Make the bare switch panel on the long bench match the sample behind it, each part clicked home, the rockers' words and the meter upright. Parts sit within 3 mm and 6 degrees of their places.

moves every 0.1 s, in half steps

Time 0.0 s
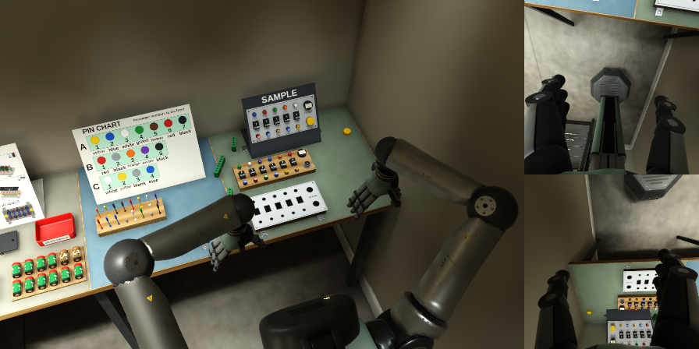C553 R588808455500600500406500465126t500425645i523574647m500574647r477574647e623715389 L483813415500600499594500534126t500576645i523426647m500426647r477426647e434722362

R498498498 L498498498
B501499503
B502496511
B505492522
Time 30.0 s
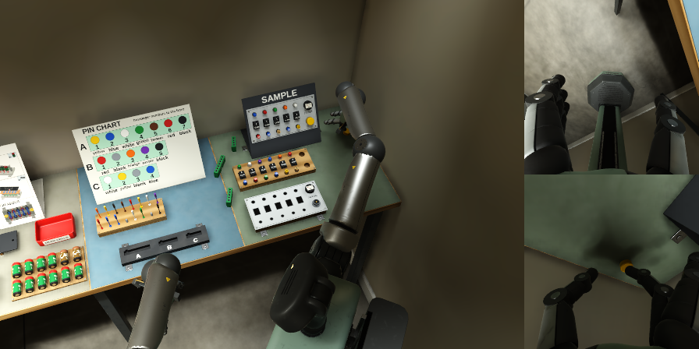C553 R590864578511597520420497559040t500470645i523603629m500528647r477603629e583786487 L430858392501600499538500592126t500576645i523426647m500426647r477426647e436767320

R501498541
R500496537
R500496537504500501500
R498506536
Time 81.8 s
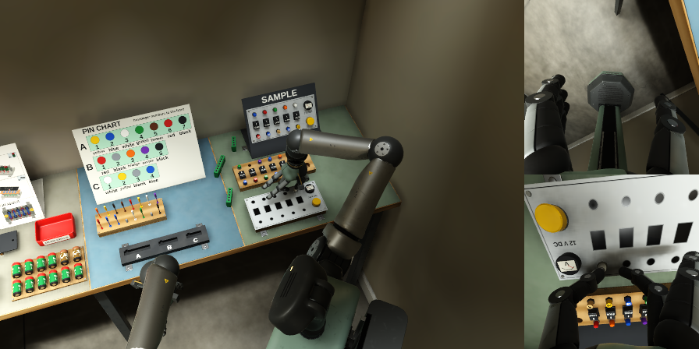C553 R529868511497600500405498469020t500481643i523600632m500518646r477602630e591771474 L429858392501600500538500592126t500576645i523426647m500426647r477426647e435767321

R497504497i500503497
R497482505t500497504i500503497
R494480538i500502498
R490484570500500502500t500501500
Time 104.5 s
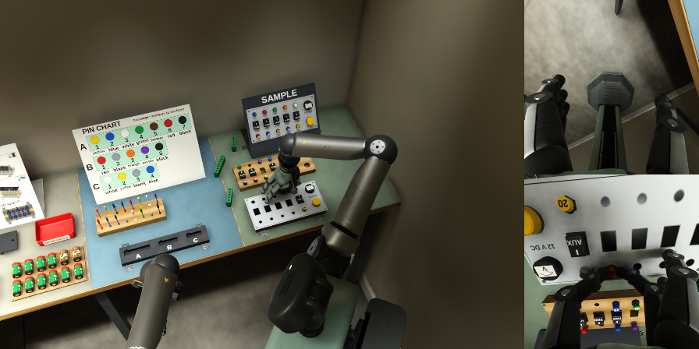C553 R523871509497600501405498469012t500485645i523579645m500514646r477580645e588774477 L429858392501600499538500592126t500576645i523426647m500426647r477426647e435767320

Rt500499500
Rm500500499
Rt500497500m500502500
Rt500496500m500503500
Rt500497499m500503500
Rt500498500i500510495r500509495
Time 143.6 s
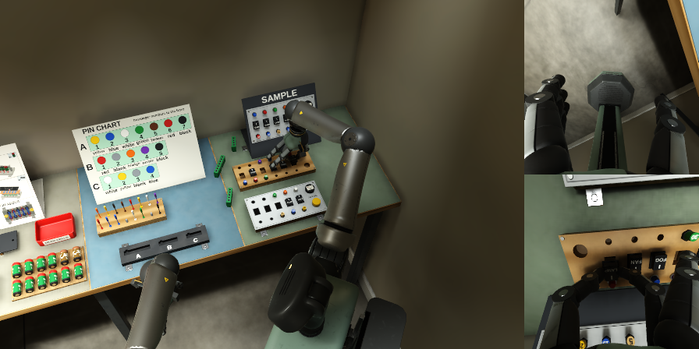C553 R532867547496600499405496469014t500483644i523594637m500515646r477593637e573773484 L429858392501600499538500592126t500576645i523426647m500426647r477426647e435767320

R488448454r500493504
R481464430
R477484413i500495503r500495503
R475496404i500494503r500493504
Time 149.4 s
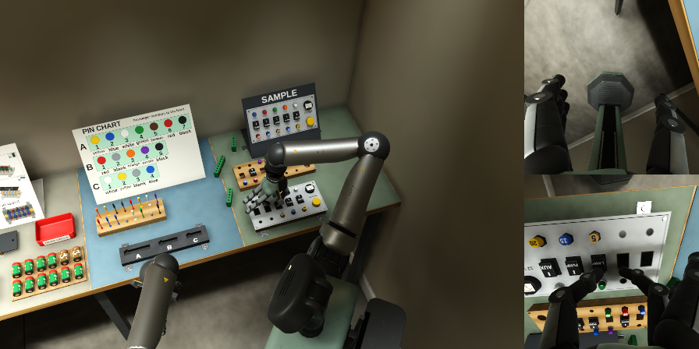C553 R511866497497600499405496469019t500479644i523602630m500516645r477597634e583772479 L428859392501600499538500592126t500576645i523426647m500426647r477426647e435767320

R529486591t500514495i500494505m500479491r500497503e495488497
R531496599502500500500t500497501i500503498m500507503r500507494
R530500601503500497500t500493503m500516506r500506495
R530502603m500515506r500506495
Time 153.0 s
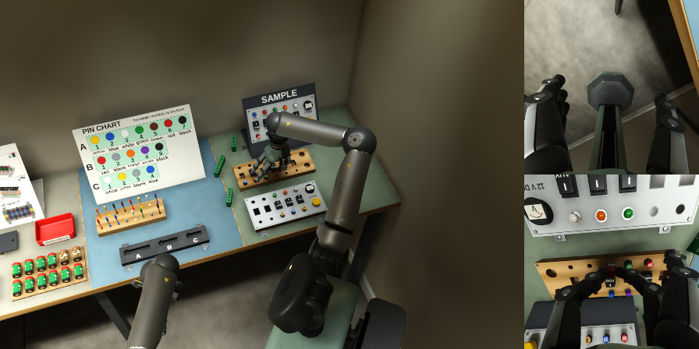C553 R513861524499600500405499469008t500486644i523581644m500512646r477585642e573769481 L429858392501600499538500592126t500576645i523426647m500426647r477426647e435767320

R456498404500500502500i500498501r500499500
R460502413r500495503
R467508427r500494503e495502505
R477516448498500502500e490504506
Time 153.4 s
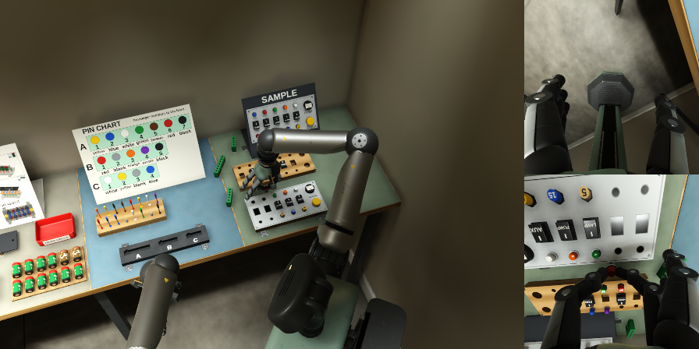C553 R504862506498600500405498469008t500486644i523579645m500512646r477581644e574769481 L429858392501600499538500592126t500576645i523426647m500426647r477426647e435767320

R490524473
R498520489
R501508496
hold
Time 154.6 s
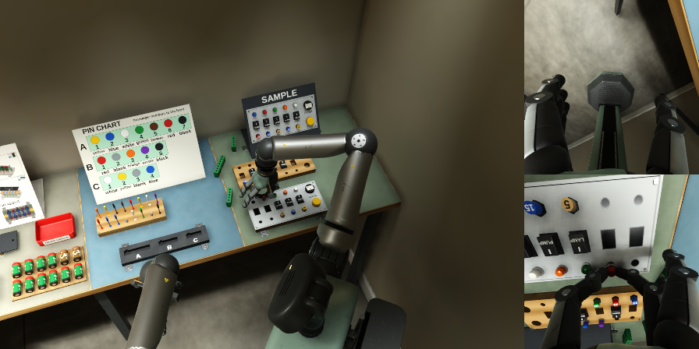C553 R503868503496600501405496469008t500486644i523579645m500512646r477579645e575772483 L429858392501600499538500592126t500576645i523426647m500426647r477426647e435767320

R500514498
R500510498
R501504496
R501500496
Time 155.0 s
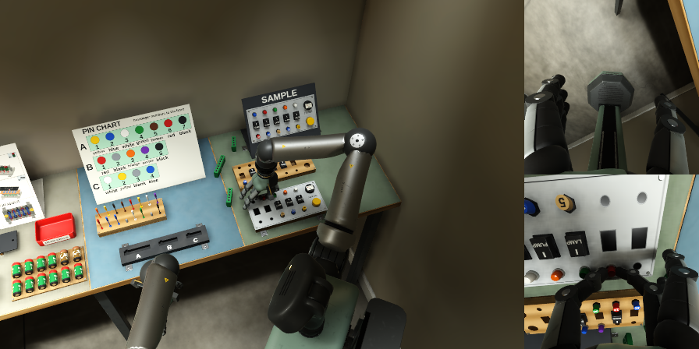C553 R503871503496600500405496469008t500486644i523579645m500512646r477579645e574774484 L429858392501600499538500592126t500576645i523426647m500426647r477426647e435767320

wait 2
Rt500507497m500488495
Rt500501500m500499500
Rt500499500m500501500
hold
Rt500499500m500500499
Rt500499500m500501500
Rt500496500m500504500
Rt500495500
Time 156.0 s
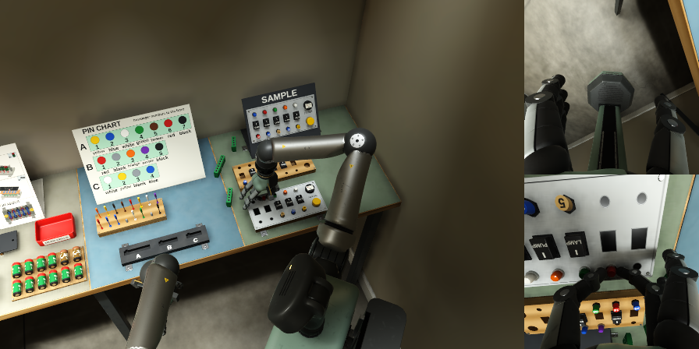C553 R503871503496600500405496469014t500484645i523579645m500515646r477579645e574774484 L429858392501600499538500592126t500576645i523426647m500426647r477426647e435767320

Rt500495500
Rt500496500m500501500
Rt500497500
hold
R500486498
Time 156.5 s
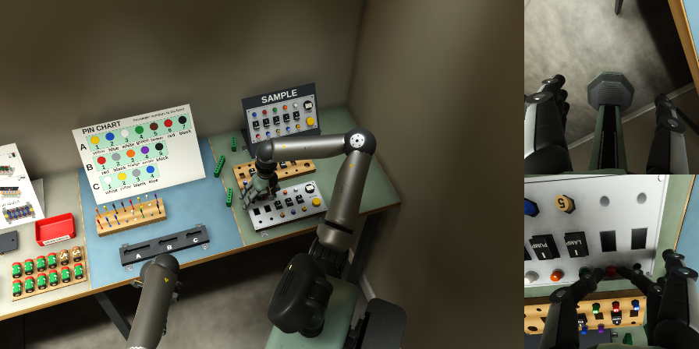C553 R503871503496600500405496469020t500480644i523579645m500518646r477579645e574774484 L429858392501600499538500592126t500576645i523426647m500426647r477426647e435767320

R500466498
R491464494500500502500t500501500i500509495r500509495
R476484488498500502500i500514492m500501500r500514492
R474506490498500502500i500517489r500514492
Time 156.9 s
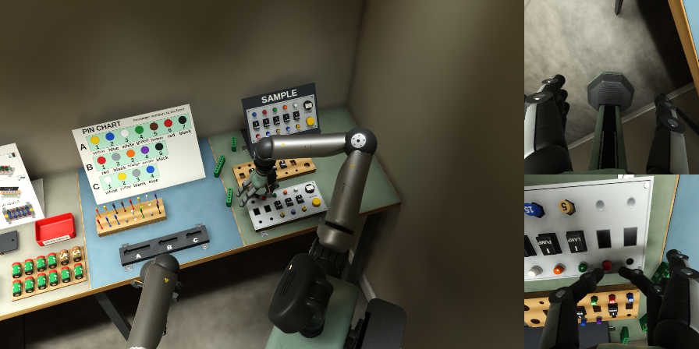C553 R500866502495600500405495469021t500479644i523586641m500518646r477586641e573772483 L429858392501600499538500592126t500576645i523426647m500426647r477426647e435767320

R485518495t500500501i500512491r500513491
R498522498i500510492r500511492
R501530496
R500532498
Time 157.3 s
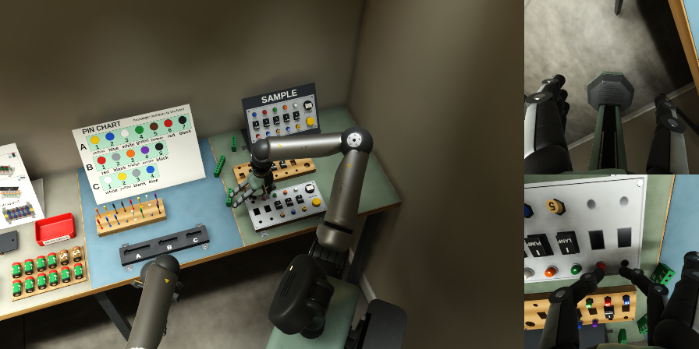C553 R499867501496600500405496469020t500480643i523600631m500519646r477601631e571772484 L429858392500600500538500592126t500576645i523426647m500426647r477426647e435767320

Rt500499502
hold
Rt500498503
hold
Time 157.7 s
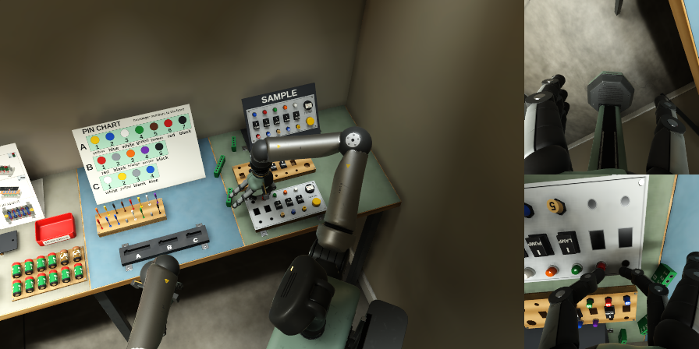C553 R499868501497600501405497469020t500481643i523601630m500519646r477602630e570772484 L429858392501600500538500592126t500576645i523426647m500426647r477426647e435767321

R497516497t500498504
R496492499t500497504
R486480517
R469482548499500504500t500499502
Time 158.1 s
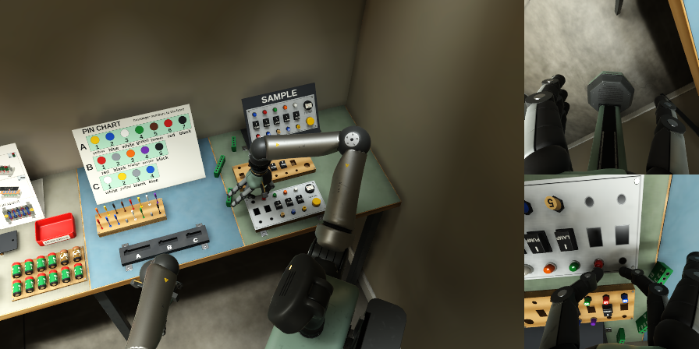C553 R497866503496600499405496469023t500478646i523601630m500519646r477602630e569771484 L429859392501600499538500593126t500576645i523426647m500426647r477426647e435768320

R456488566500500500500t500501499r500500499
R451498571i500501499r500501499
R455510562r500502498
R469524544t500501499
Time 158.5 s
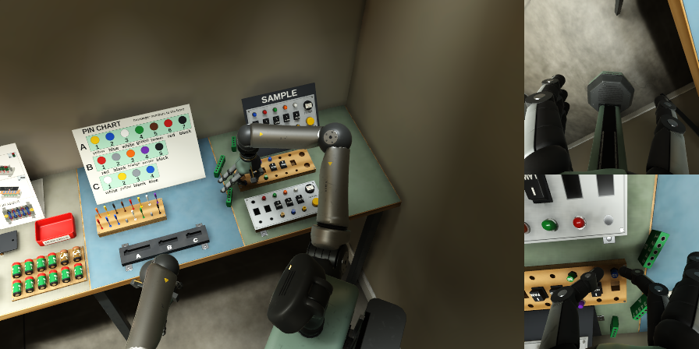C553 R487866518497600499405497469022t500479646i523602629m500519646r477600631e554770486 L429858392501600499538500592126t500576645i523426647m500426647r477426647e435767320

R484530525502500500500
R496528509
R500518498
hold
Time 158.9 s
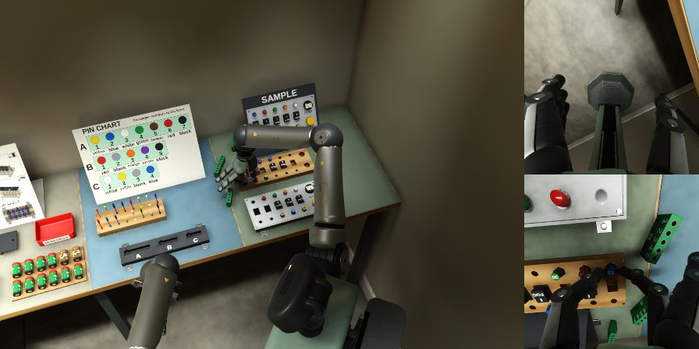C553 R485872522497600499405497469021t500480645i523602629m500519646r477601631e550772487 L429858392501600499538500592126t500576645i523426647m500426647r477426647e435767320

hold
hold
R502500498t500504500m500497500r500502498
R502502498502500500500t500506500m500496500
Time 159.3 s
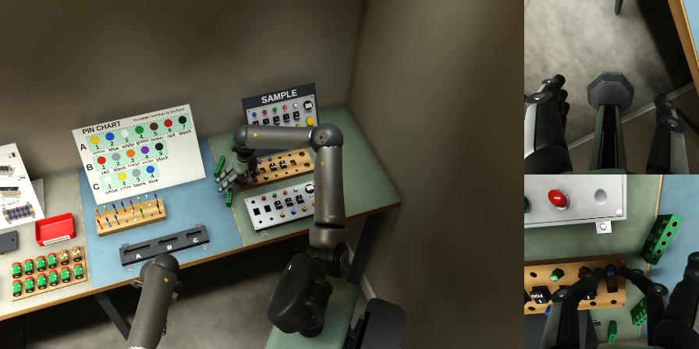C553 R485873522497600500405497469018t500481645i523602629m500517646r477600631e550772488 L429858392501600499538500592126t500576645i523426647m500426647r477426647e435767320

Rm500496500
Rt500506500m500496500
R501498496m500496500
Rt500501499m500498500
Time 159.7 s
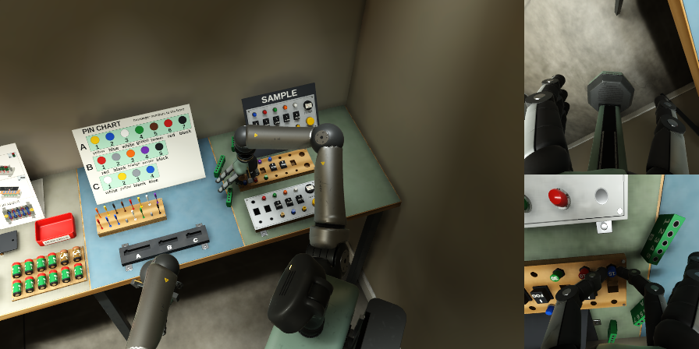C553 R485873522497600500405497469010t500486646i523602629m500514647r477600632e550772488 L429858392501600499538500592126t500576645i523426647m500426647r477426647e435767320

Rt500506497i500498502m500492496r500501499
R501494496t500512494i500494505m500483492r500498501
R503474497t500516493m500478489r500495504
R503454495t500513494i500494505m500482492r500494505
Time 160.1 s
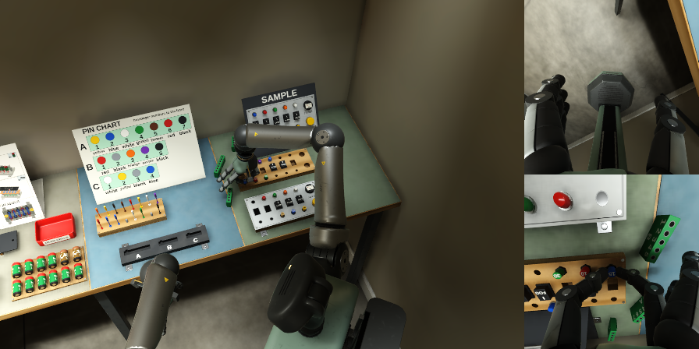C553 R485869522496600500405497469007t500487644i523597633m500512645r477594636e551772487 L429858392501600499538500592126t500576645i523426647m500426647r477426647e435767320

R514446476t500508497i500494505m500489496r500495503
R527448455t500506498i500493505m500492497r500497502e539474482
R542466434500500502500i500493505m500491497r500497502e561486485
R552486417i500494504m500490496r500495503
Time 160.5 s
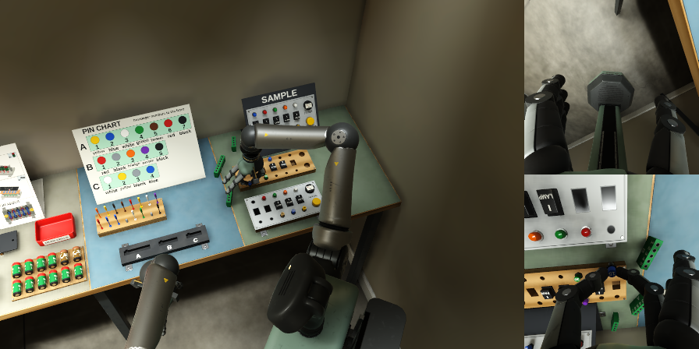C553 R491861511495600500405496469008t500487645i523590639m500513646r477590639e561767483 L429858392501600499538500592126t500576645i523426647m500426647r477426647e435767320

R555498412498500502500t500507497i500494504
R555500410m500491496
R555500410498500502500t500508497m500488495r500497502e569514485
R555500412498500502500t500509496i500499500m500486494r500497502e561490467
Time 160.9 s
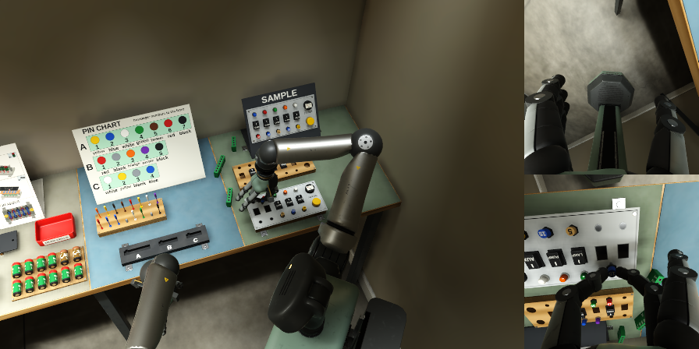C553 R503861492493600499405494469008t500487644i523585642m500513646r477585642e578771481 L429858392501600499538500592126t500576645i523426647m500426647r477426647e435767320

R548504425t500511496m500484493e546486467
R536510440t500513495i500499500m500482492r500499500
R521520464t500511496i500497501m500484493r500501499
R509524486t500506498i500495502m500491497r500499500
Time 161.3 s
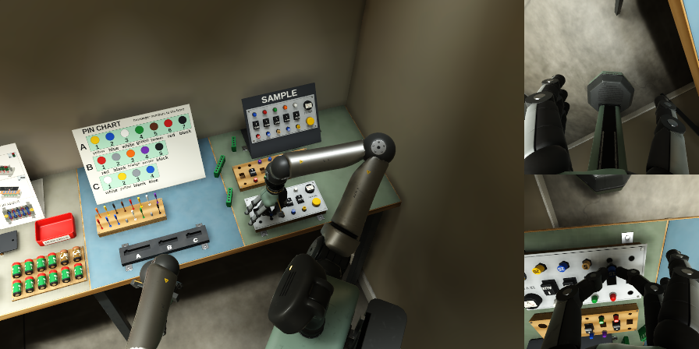C553 R509864481494600499405493469007t500487645i523582643m500512646r477583643e586770476 L429858392501600499538500592126t500576645i523426647m500426647r477426647e435767320

R503514497498500500500i500495502r500498501
Ri500496502r500497501
Rm500490496r500497501
hold
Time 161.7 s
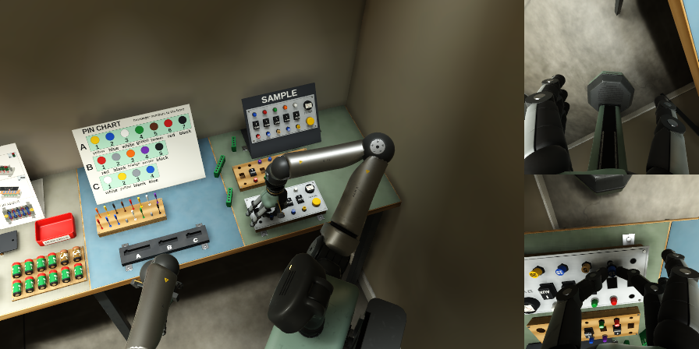C553 R510866481494600498405493469008t500487645i523578645m500513646r477580644e586771477 L429858392501600499538500592126t500576645i523426647m500426647r477426647e435767320

Rr500497501
R502498498
R502500498
R503504497
R503508497
R502510498
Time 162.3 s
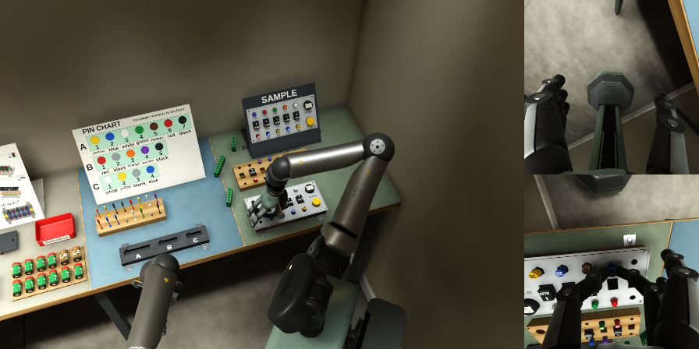C553 R510867481494600498405493469008t500487645i523577645m500513646r477577645e586772478 L429858392501600499538500592126t500576645i523426647m500426647r477426647e435767320

R502514498
R500514498
R501510496
R501504496
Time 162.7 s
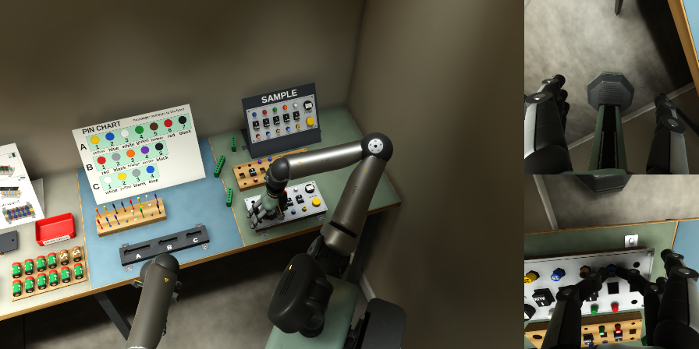C553 R510870481494600498405493469008t500487645i523577645m500513646r477577645e585773479 L429858392501600499538500592126t500576645i523426647m500426647r477426647e435767320

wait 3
Rt500503499m500495498
Rt500501500m500499500
Rt500499500m500501500
hold
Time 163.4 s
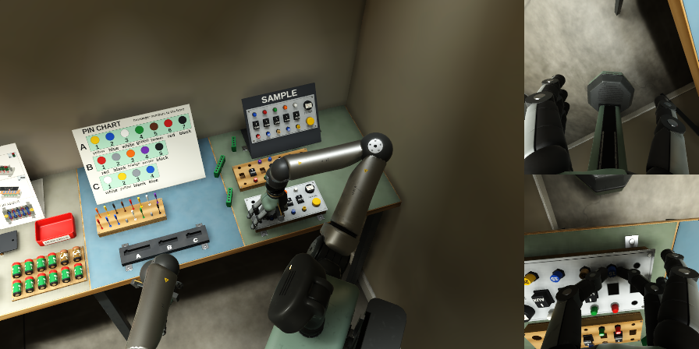C553 R510870481494600498405493469010t500486645i523577645m500514647r477577645e585773479 L429858392501600499538500592126t500576645i523426647m500426647r477426647e435767320

Rt500499500m500501500
Rt500499500m500501500
Rt500495500i500502499m500504500r500502499
Rt500493499i500513493m500504500r500512494
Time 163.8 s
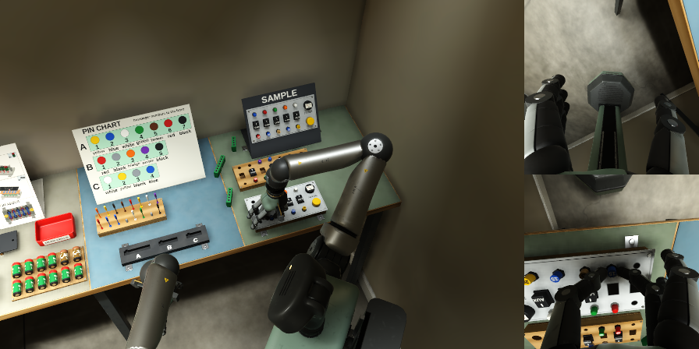C553 R510870481494600498405493469014t500484645i523578645m500516647r477578645e585773479 L429858392501600499538500592126t500576645i523426647m500426647r477426647e435767320

Rt500495500i500519489m500503500r500517491
Ri500518488r500514492
Ri500512491r500513491
Ri500508494r500509492
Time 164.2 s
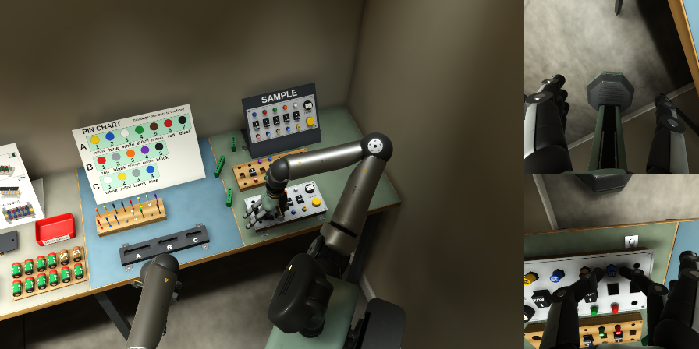C553 R510870481494600498405493469021t500479645i523597633m500519647r477595635e585773479 L429858392501600499538500592126t500576645i523426647m500426647r477426647e435767320

R500486498i500505496r500507494
R497468495500500498500
R488468491r500504496
R474488488
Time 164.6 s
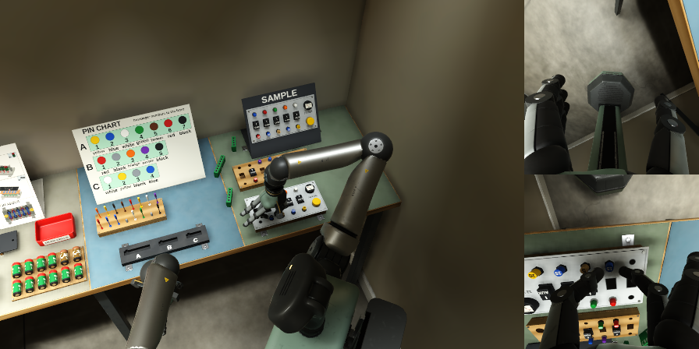C553 R508866481495600498405494469022t500479645i523602630m500519647r477599632e584771478 L429858392501600499538500592126t500576645i523426647m500426647r477426647e435767320

R474510490
R487520495
R497522497500500500500
R500532498
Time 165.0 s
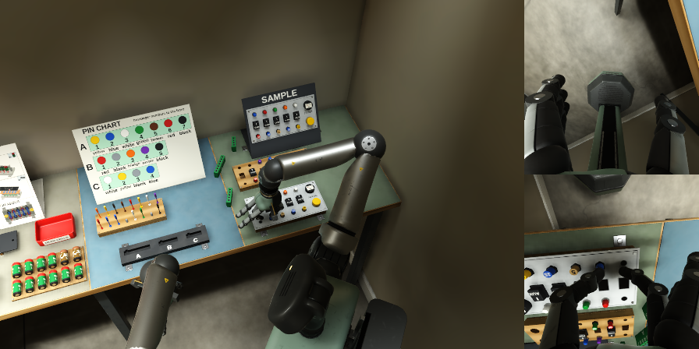C553 R505867480496600499405495469020t500481644i523602629m500519647r477599632e579771481 L429858392501600500538500592126t500576645i523426647m500426647r477426647e435767320

R500534498t500499501
R497532495t500498502
Rt500497503
Rt500496504
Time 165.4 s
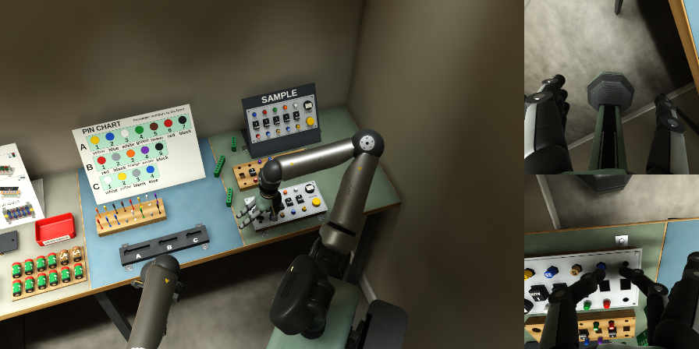C553 R505868480497600500405497469019t500482642i523602629m500519647r477599632e578771481 L429858392501600500538500592126t500576645i523426647m500426647r477426647e435767321

hold
R496514499t500494505m500502500
R495488505t500493505
R491476533
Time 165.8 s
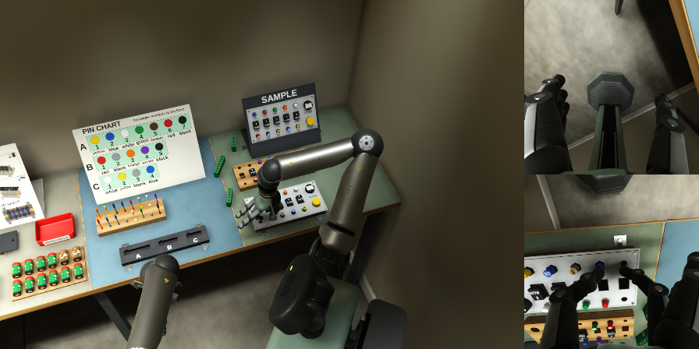C553 R504867480497600499405497469024t500478645i523602629m500520647r477599632e578771481 L429859392501600499538500592126t500576645i523426647m500426647r477426647e435768320

R486480573t500498501
R480490596t500502499e470490507
R477498603502500500500t500503498
R474500607
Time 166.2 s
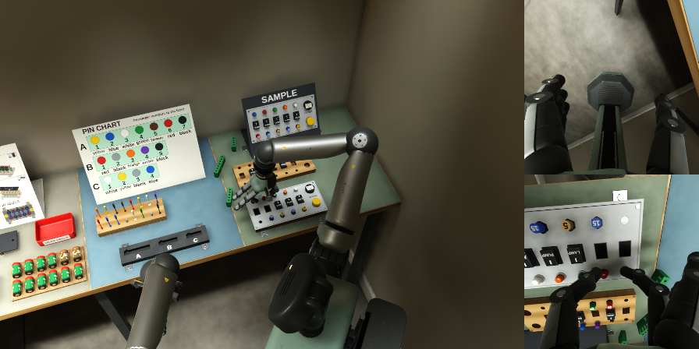C553 R500864500496600498405495469026t500477646i523602629m500521647r477599632e573769482 L429858392500600499538500592126t500576645i523426647m500426647r477426647e435767320

R474500607
R475500603
R477500603
R480508590
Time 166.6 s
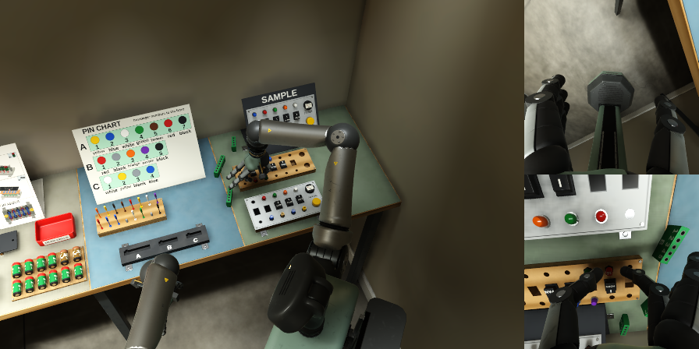C553 R495865523496600498405496469025t500478645i523602629m500521647r477599632e559769485 L429858392501600499538500592126t500576645i523426647m500426647r477426647e435767320

R482520572
R487528546
R496530520
R502524502
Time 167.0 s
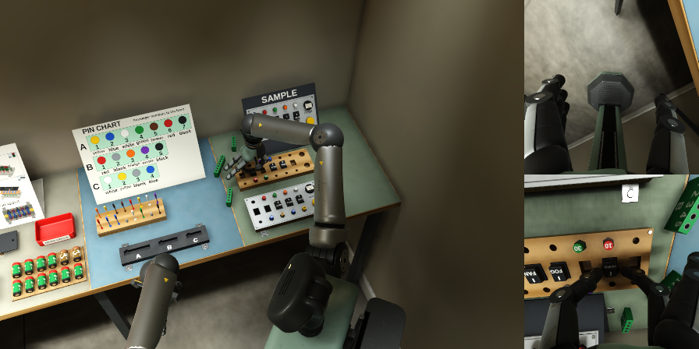C553 R492871535496600498405496469025t500478645i523602629m500521647r477599632e551773488 L429858392501600499538500592126t500576645i523426647m500426647r477426647e435767320

hold
hold
hold
hold
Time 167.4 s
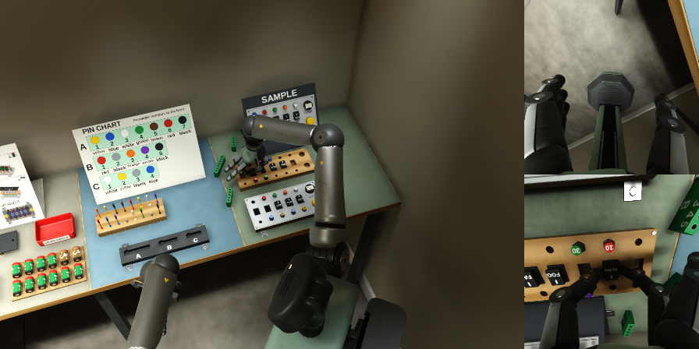C553 R492873534496600499405496469025t500478645i523602629m500521647r477599632e551773488 L429858392501600499538500592126t500576645i523426647m500426647r477426647e435767320

Rt500503500m500496500r500504497
R501500496t500505500m500495500
Rm500495500
Rt500505500m500496500
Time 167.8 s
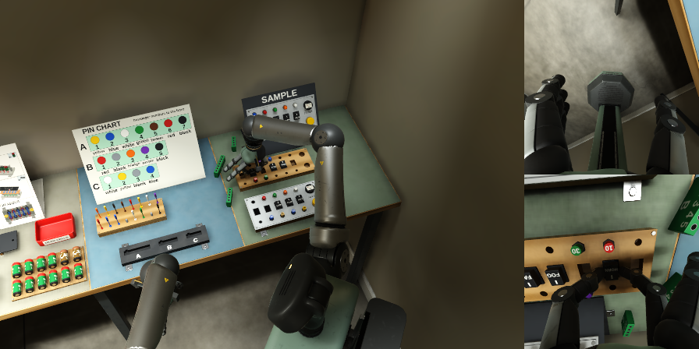C553 R492873534496600499405496469018t500481645i523602629m500517647r477602629e551773488 L429858392501600499538500592126t500576645i523426647m500426647r477426647e435767320

Rt500505498i500499501m500491497r500499501
Rt500511495i500494505m500482492r500495504
R502498498t500515493m500476488r500494505
R502492498i500494505r500494505
R503474497t500515494i500494505r500494505
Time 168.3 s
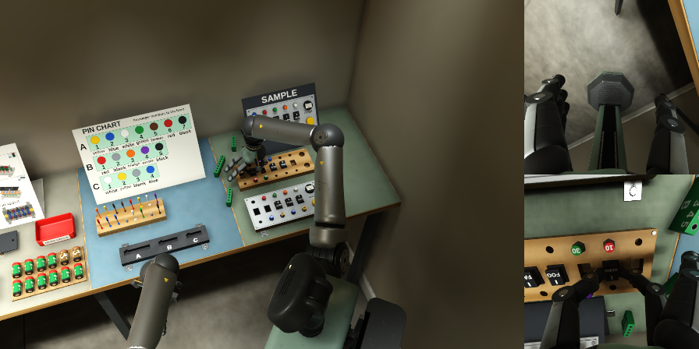C553 R492872535496600499405496469014t500483644i523597634m500515646r477597634e551773488 L429858392501600499538500592126t500576645i523426647m500426647r477426647e435767320

R502456492i500493505r500494505
R508444475i500493505r500493505
R516446455
R524466432i500495503
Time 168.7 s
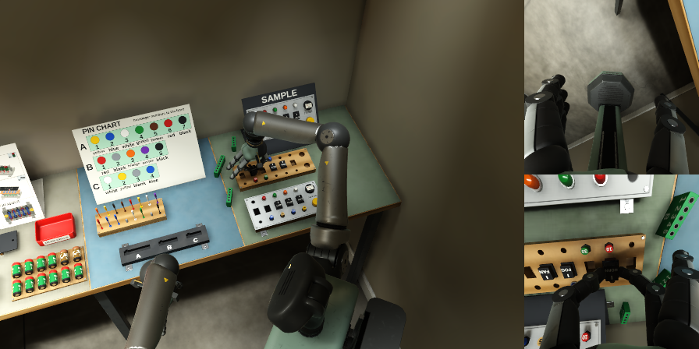C553 R493862530495600499405495469014t500483644i523589640m500515646r477590639e556768485 L429858392501600499538500592126t500576645i523426647m500426647r477426647e435767320

R530486412r500498501e561490483
R534496405e563498485
R534498403i500497502r500497501e562504487
R532500405r500496502e556508488
